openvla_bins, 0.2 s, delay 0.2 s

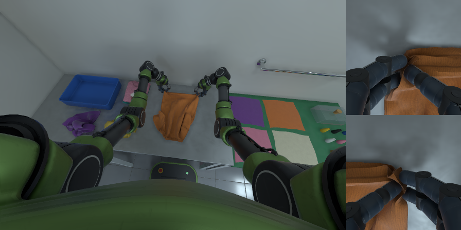R 202 -159 918, -13 41 90, 98 18 6, 0, tips 0 -10 145, 12 4 146, -12 4 147. L -60 -190 933, 15 44 89, 98 2 -17, 0, tips 0 8 146, 12 -5 148, -12 -4 147. Base. Head 5 62. Camera 784, 0 -47 -88

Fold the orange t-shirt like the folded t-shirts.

128 129 132 128 128 128 0 128 128 128 128 128 128 128 128 128 128 129 132 128 130 129 0 128 128 128 128 128 128 128 128 128 128 128 128 128 128
